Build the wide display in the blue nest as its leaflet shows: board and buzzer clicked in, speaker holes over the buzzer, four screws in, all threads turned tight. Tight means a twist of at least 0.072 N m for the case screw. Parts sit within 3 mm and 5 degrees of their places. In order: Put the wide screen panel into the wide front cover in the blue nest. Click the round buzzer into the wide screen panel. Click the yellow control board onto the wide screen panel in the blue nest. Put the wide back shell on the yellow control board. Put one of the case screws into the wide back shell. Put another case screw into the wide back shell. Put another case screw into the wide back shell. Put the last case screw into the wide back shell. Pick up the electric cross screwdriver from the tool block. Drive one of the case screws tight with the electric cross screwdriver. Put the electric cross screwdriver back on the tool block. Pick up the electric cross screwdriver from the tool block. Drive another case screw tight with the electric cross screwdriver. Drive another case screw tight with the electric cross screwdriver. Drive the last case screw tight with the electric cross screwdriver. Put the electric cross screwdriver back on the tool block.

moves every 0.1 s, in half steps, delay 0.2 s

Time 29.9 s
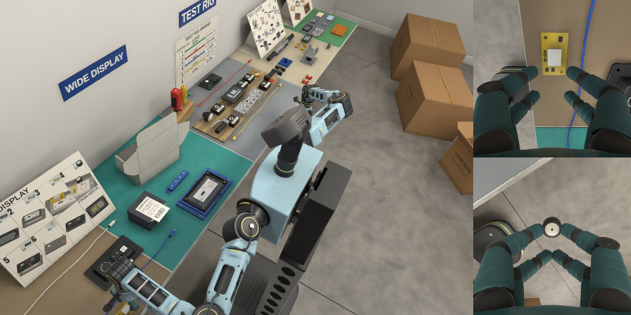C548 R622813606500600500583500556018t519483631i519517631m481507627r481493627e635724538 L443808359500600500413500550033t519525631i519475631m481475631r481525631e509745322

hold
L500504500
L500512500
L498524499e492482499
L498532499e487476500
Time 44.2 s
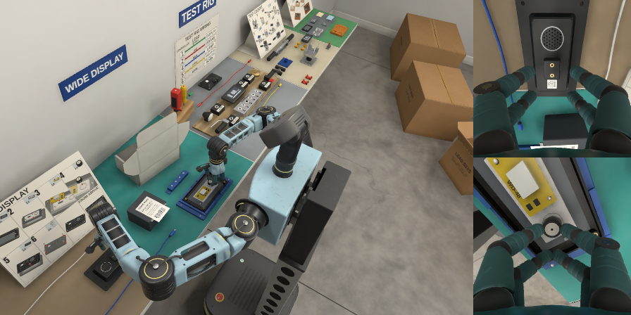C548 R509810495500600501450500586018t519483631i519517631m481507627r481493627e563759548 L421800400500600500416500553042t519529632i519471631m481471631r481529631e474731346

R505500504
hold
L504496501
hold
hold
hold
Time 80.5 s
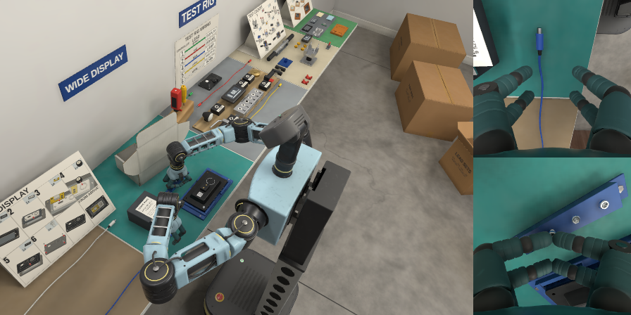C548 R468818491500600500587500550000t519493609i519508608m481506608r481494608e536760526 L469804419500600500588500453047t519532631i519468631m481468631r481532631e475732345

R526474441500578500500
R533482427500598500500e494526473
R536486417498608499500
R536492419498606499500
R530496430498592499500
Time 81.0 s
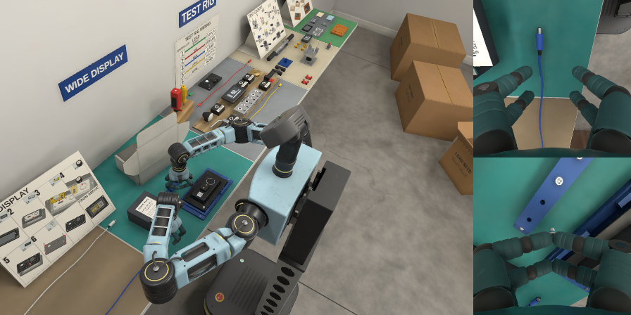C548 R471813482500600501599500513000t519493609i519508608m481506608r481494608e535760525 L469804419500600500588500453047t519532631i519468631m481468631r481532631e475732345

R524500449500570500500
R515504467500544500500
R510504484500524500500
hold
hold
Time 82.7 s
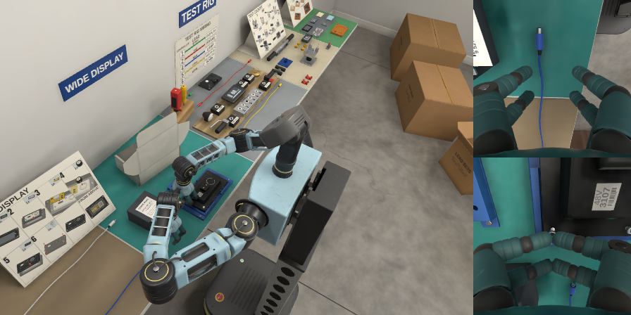C548 R477815468500600500587500451000t519493609i519508609m481506608r481494608e535767518 L469804419500600500588500453047t519532631i519468631m481468631r481532631e475732345

hold
R503502499
R503504499
R503506499
R502506501
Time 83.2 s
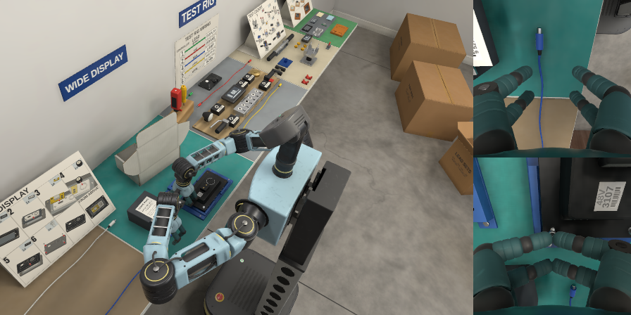C548 R477816468500600500587500451000t519493609i519508609m481506608r481494608e535767518 L469804419500600500588500453047t519532631i519468631m481468631r481532631e475732345

R502506501
hold
R504502501500502500500
hold
hold
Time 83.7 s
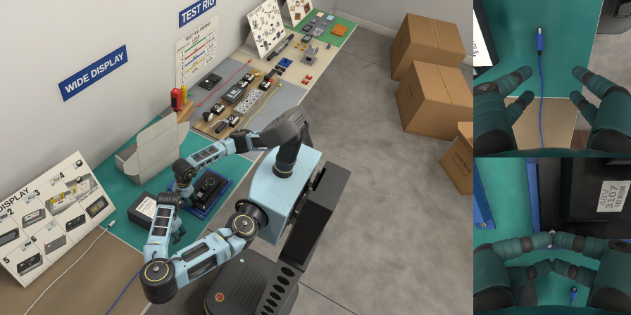C548 R477817467500600500587500451000t519493609i519508609m481506608r481494608e535768517 L469804419500600500588500453047t519532631i519468631m481468631r481532631e475732345

hold
Rr500502499
Rt500501500i500499500m500499500r500501500
Rt500499500i500501500m500501500r500499500
Rt500496500i500504500m500503500r500497500
Rt500496500i500505500m500504499r500496499
Ri500503500
Rt500498500m500503500r500498500
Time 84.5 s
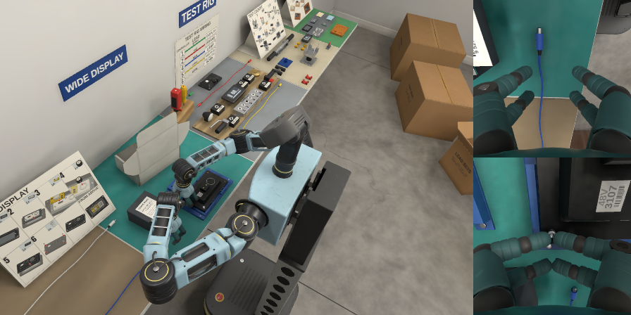C548 R477817467500600500587500451004t519490608i519510608m481508608r481491608e535768517 L469804419500600500588500453047t519532631i519468631m481468631r481532631e475732345

Rm500503501r500498501
hold
R502498501
R502496501
R502490501i500501501
R502484501500498500500
R501472509500494500500
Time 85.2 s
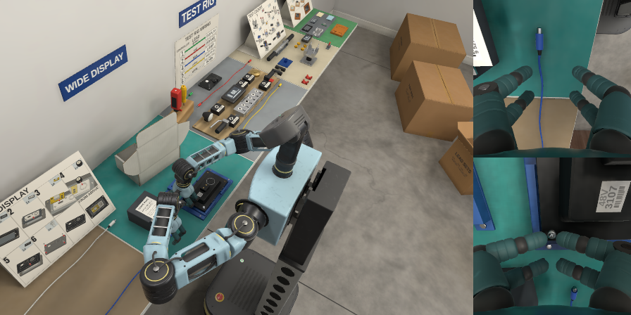C548 R477817467500600500587500451008t519488609i519512609m481512609r481488609e535768517 L469804419500600500588500453047t519532631i519468631m481468631r481532631e475732345

R497462520500486500500
R494458544500470500500
R488460568500452500500
R483474595500434500500t500500501
R479492613500420500500
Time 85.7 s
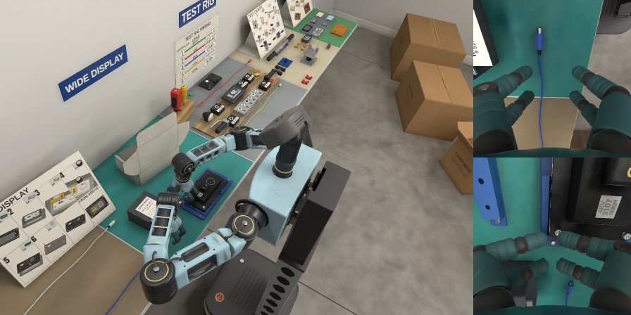C548 R476811471500600500592500460009t519488609i519513609m481512609r481488609e535765519 L469804419500600500588500453047t519532631i519468631m481468631r481532631e475732345

R478512615500418500500
R480526603500422500500
R487532576500438500500
R491530552502456501500
R497520528501476503500
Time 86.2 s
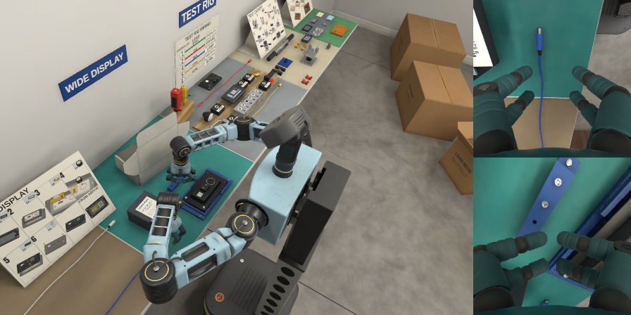C548 R472812492500600500599500512009t519488609i519513609m481512609r481488609e538760529 L469804419500600500588500453047t519532631i519468631m481468631r481532631e475732345

hold
R503502505499496502500
hold
hold
hold
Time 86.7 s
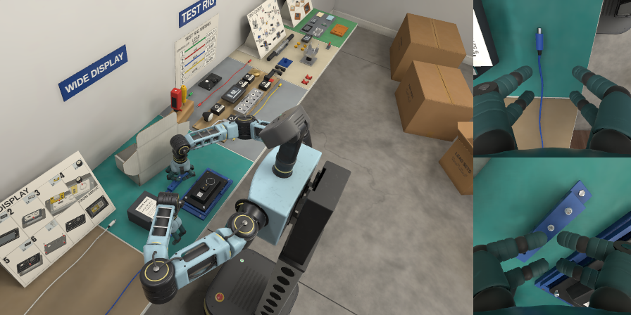C548 R471815497500600500596500526009t519488609i519513609m481512609r481488609e540759531 L469804419500600500588500453047t519532631i519468631m481468631r481532631e475732345

R503502499
R503506499
R501512498
R501516498
R501520498
R503522499
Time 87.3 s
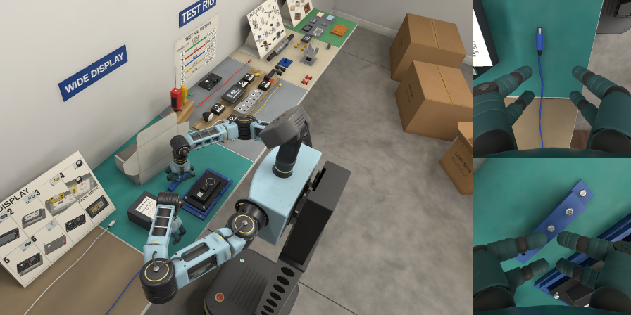C548 R470816497500600500596500526009t519488609i519513609m481512609r481488609e540760531 L469804419500600500588500453047t519532631i519468631m481468631r481532631e475732345

R503522499
R502518501
R502514501
hold
hold
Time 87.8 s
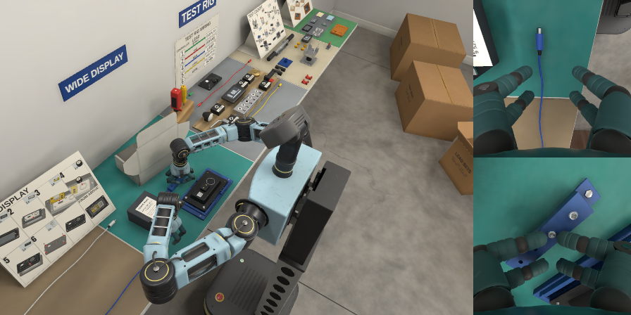C548 R470821497500600500596500526009t519488609i519513609m481512609r481488609e540761530 L469804419500600500588500453047t519532631i519468631m481468631r481532631e475732345

hold
Rt500505500i500495500m500495500r500505500
hold
Rt500499500i500501500m500495500
Rt500497500m500495500r500505500
Rt500501499i500498499m500499499r500501499
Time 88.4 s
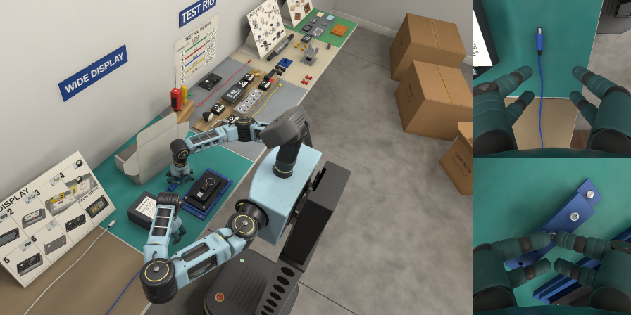C548 R470821497500600500596500526002t519491609i519510609m481509609r481492609e540762530 L469804419500600500588500453047t519532631i519468631m481468631r481532631e475732345

R504502501t500504499i500495498m500498498r500502498
Rm500498497
hold
R502500501
R502498501
R502490501
R502480501
